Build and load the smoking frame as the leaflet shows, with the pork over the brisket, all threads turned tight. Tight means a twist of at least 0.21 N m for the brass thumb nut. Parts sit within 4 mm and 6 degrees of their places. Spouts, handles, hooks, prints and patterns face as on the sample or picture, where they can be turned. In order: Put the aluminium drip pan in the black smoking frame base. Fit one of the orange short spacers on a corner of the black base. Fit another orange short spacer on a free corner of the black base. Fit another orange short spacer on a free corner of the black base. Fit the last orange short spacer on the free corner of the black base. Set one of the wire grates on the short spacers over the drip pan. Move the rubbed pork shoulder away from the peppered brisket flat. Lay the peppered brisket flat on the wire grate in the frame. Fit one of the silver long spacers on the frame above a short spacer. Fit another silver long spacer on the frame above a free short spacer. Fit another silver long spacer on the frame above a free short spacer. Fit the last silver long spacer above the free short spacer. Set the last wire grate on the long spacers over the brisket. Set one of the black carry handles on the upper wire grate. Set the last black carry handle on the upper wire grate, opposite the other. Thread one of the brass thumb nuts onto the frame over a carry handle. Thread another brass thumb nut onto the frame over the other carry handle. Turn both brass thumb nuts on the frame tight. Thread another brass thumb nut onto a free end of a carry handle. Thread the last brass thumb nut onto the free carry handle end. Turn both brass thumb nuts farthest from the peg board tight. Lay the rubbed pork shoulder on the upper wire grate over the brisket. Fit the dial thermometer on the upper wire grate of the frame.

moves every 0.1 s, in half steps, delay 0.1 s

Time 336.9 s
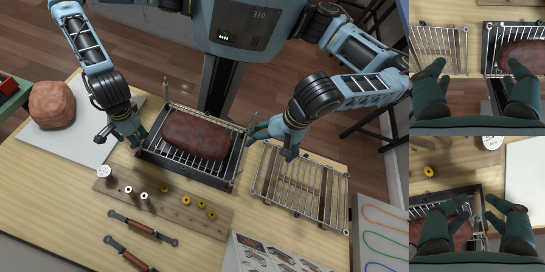C560 R462644324501600500413501549028t519478631i519522631m481523631r481477631e427570390 L566624314499600500406499533105t518561631i519439631m481439631r481561631e636578345

R502488469505458497500 L601498487
R511508461509434499500 L628498484
R518520458511414497500 L641500482
R527522450515402499500e553510423 L644500480
R530516447515398501500e563508418 L637500482
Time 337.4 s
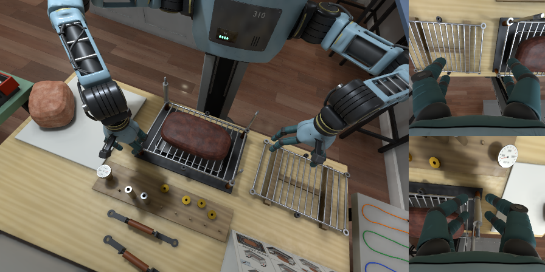C560 R464645317501600507401500511028t519478631i519522631m481523631r481477631e432571381 L588624310498600499406499533105t518561631i519439631m481439631r481561631e651580355

R534508442514396503500e572506418 L614500487
R537504441513394504500e577510422 L585498491
R537500439513394506500e582512424 L552498496
R537500439512394508500e587512428
R537500439511394510500
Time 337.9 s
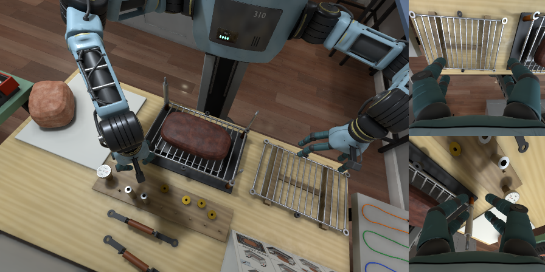C560 R470646305490598514417500445028t519478631i519522631m481523631r481477631e447572366 L604624308498600500406499533105t518561631i519439631m481439631r481561631e658581363

R537500441511394512500
R539498441508394513500
R539498441506394515500
R536500442504394514500
R534502444501396515500e556504477
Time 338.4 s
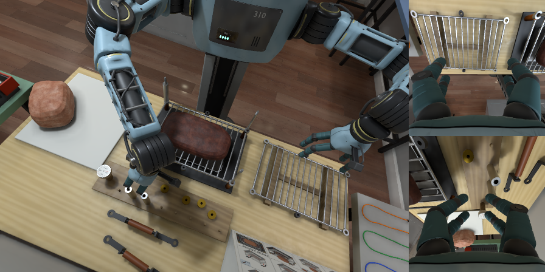C560 R477646293474596508472500404028t519478631i519522631m481523631r481477631e461575358 L605624308499600500406499533105t518561631i519439631m481439631r481561631e658581363

R528502453502410513500
R523500461498428512500
R514500477499454508500
R506500489499476504500
hold
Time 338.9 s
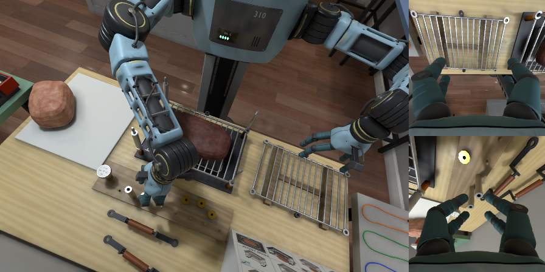C560 R481647286466594495517500401028t519478631i519522631m481523631r481477631e467575356 L605624308499600500406499533105t518561631i519439631m481439631r481561631e658581363

hold
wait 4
L496498505
L494496506
hold
hold
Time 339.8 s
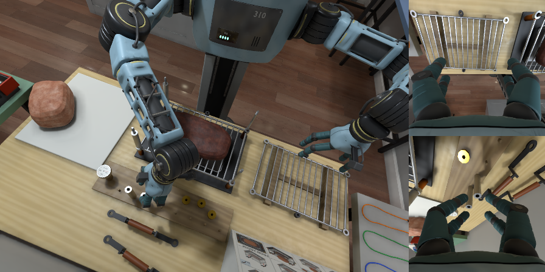C560 R481647286466594494518500402028t519478631i519522631m481523631r481477631e467575356 L604624308499600500406499533105t518561631i519439631m481439631r481561631e658581363

hold
hold
R499512504
R499526504
R497554501
R497574501
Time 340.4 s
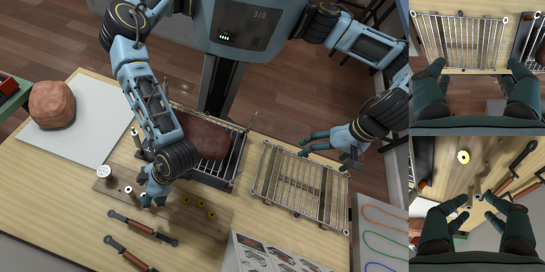C560 R481649286466594494518500402028t519478631i519522631m481523631r481477631e467577355 L604623308499600500406499533105t518561631i519439631m481439631r481561631e658581363

R497580501
R497568501
R499546502
R501528503t500506500i500494500m500494500r500506500
Rt500512500i500488500m500488500r500512500
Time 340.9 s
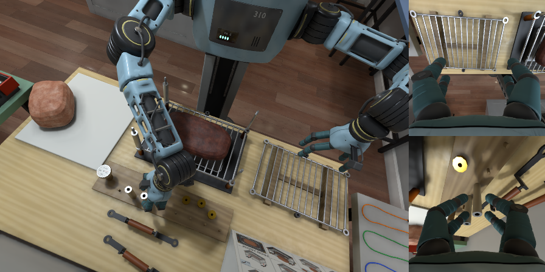C560 R481662285466594494518500402026t519479631i519521631m481522631r481479631e469584354 L604623308499600500406499533105t518561631i519439631m481439631r481561631e658581363

R499506504t500502500i500497500m500498500r500502500
Rt500505498i500492497m500492497r500508497
Rt500504498i500493497m500492497r500508497
Ri500492497r500509497
hold
